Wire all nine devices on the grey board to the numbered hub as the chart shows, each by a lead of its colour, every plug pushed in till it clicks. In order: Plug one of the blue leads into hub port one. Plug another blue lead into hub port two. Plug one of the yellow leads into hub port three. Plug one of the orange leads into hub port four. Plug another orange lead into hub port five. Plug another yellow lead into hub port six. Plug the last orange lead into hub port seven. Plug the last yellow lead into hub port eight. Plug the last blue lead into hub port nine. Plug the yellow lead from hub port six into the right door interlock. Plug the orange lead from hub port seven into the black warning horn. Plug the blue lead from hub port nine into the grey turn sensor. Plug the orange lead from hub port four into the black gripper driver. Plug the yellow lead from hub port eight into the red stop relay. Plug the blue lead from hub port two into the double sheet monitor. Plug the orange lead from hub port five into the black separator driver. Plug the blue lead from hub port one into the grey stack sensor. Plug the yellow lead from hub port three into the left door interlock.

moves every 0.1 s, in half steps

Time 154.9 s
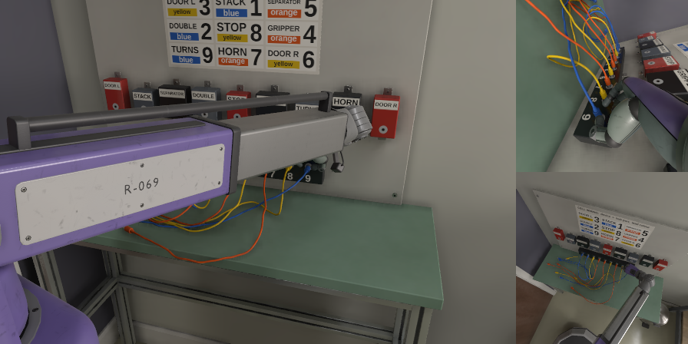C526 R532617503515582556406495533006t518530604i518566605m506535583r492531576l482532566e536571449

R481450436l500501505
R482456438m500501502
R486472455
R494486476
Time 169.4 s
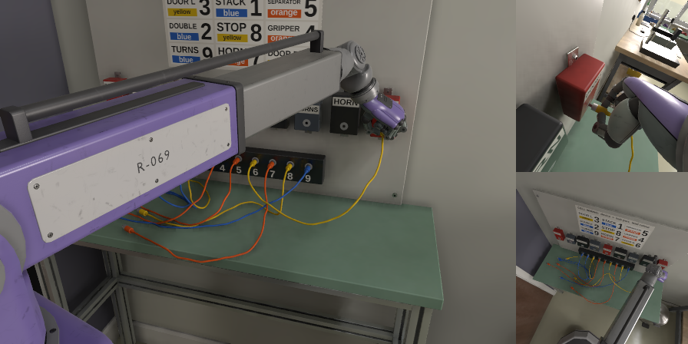C526 R574591488501594535596509475000t517536604i519559603m507532570r492529564l483531556e532544453

hold
hold
hold
R498498506t503518489i504484489
R499498510t503518488i504483488
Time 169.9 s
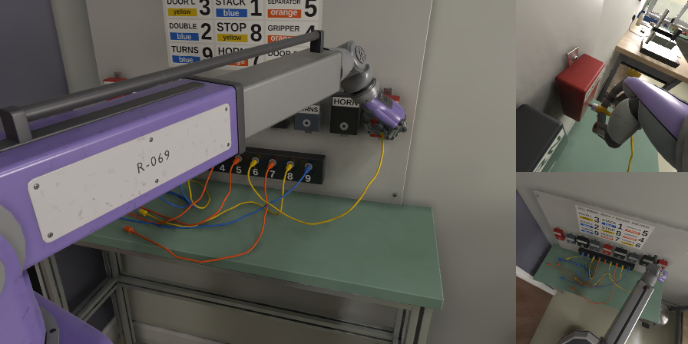C526 R574591488501594535596509475000t517536604i519558603m507532570r492529564l483531556e532544454

R499498515t503520487i504482487
R500500517
R501500520
R501500520
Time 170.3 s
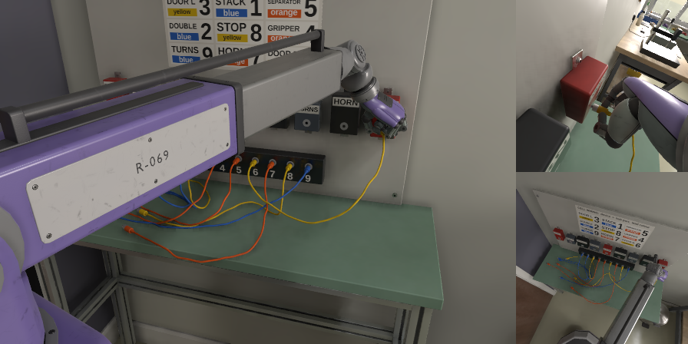C526 R575591490501594535596509474000t516537603i519558603m507532570r492529564l483531556e532544455

hold
hold
hold
hold
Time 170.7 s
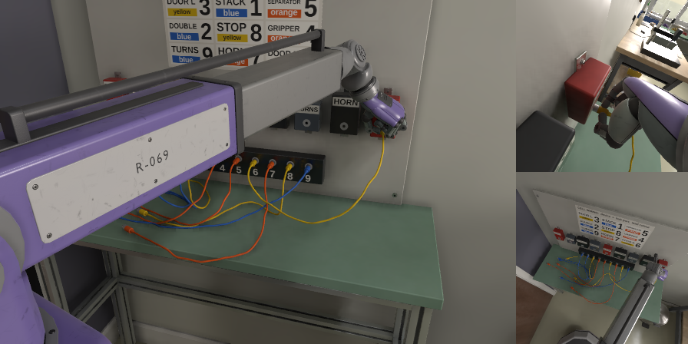C526 R575591491501593536596509474000t515537604i519558602m507532570r492529564l483531556e533544456

hold
hold
R500500500500500500500
hold
Rt506520486i504483489
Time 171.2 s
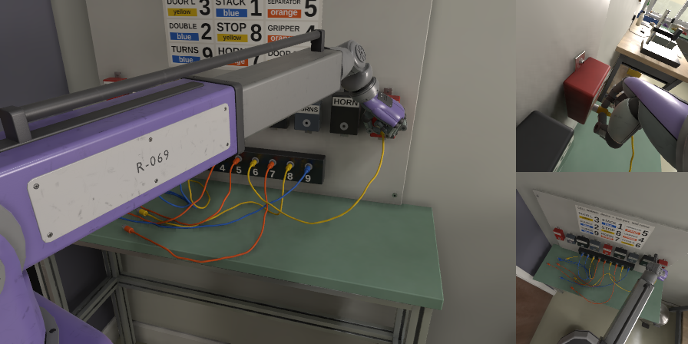C526 R575591490501593536596509474000t516537604i519558602m507532570r492529564l483531556e532544456

hold
R501498498500500500500
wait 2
R500498500
hold
R501498498
hold
